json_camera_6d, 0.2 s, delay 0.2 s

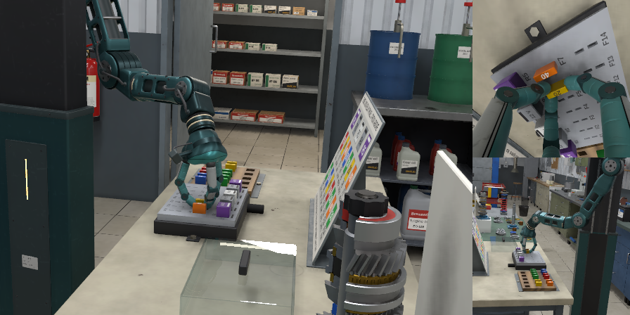R -67 96 1302, 2 97 25, -38 -22 90, 17, tips 0 -10 152, 25 14 151, -10 6 152. Base. Camera 480, 5 -97 -25
{"arm": {"position": [-0.067, 0.096, 1.302], "rotation": [-0.924, 0.114, -0.366, -0.382, -0.219, 0.898], "gripper": 0.017, "thumb": [0.000, -0.010, 0.152], "index": [0.025, 0.014, 0.151], "middle": [-0.010, 0.006, 0.152]}, "base": [0.000, 0.000, 0.000]}

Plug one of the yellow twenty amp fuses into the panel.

{"arm": {"position": [-0.067, 0.095, 1.301], "rotation": [-0.924, 0.116, -0.365, -0.382, -0.217, 0.898], "gripper": 0.028, "thumb": [0.000, -0.018, 0.152], "index": [0.033, 0.019, 0.151], "middle": [-0.016, 0.010, 0.152]}, "base": [0.000, 0.000, 0.000]}
